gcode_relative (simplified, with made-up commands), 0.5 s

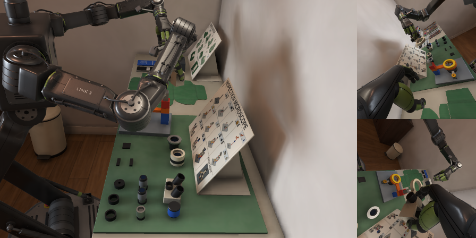R 515 -99 346, 32 8 -94, -25 97 0, 57, tips 15 10 124, 24 81 125, 7 81 126, -10 43 56, -22 42 51. L 569 291 313, 1 -18 -98, -9 98 -18, 51, tips 15 -14 124, 24 -80 125, 6 -80 125, -10 -41 66, -21 -39 59. Base. Camera 208 -1028 778, 28 79 -54, 95 -30 6

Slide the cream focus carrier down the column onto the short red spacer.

T1 G91 G1 X-1.0 Y104.9 Z-42.2 A0.5 B-0.4 C36.2 S41.7
T2 G91 G1 X0.0 Y0.7 Z-0.2 A0.0 B0.0 C0.0 S50.8
